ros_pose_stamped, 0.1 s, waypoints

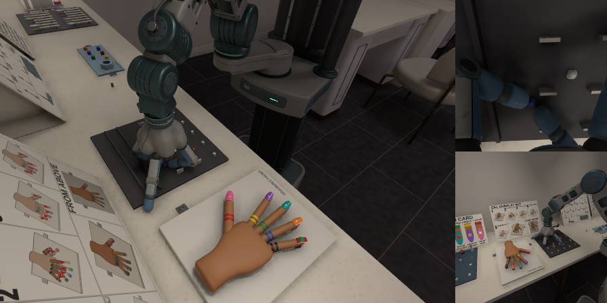R 582 20 -2, -3 -2 -100, -49 87 0, 14, tips 0 -17 128, 125 0 137, 0 16 128, -125 0 137. Base. Camera 860 379 510, -60 -38 -70, -61 79 9
pose: {position: {x: 0.5815, y: 0.0204, z: -0.0017}, orientation: {x: 0.252, y: -0.968, z: 0.005, w: 0.015}}
gripper: {position: 0.0137}
thumb: {thumb_x: 0.0000, thumb_y: -0.0166, thumb_z: 0.1277}
index: {index_x: 0.1248, index_y: 0.0000, index_z: 0.1372}
middle: {middle_x: 0.0000, middle_y: 0.0161, middle_z: 0.1278}
ring: {ring_x: -0.1247, ring_y: 0.0000, ring_z: 0.1375}
base: {forward: 0.0000, left: 0.0000, turn_left: 0.000}

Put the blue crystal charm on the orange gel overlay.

pose: {position: {x: 0.5815, y: 0.0205, z: -0.0066}, orientation: {x: 0.252, y: -0.968, z: 0.004, w: 0.015}}
gripper: {position: 0.0136}
thumb: {thumb_x: 0.0000, thumb_y: -0.0167, thumb_z: 0.1278}
index: {index_x: 0.1239, index_y: 0.0000, index_z: 0.1380}
middle: {middle_x: 0.0000, middle_y: 0.0160, middle_z: 0.1278}
ring: {ring_x: -0.1253, ring_y: 0.0000, ring_z: 0.1368}
base: {forward: -0.0001, left: 0.0000, turn_left: 0.001}
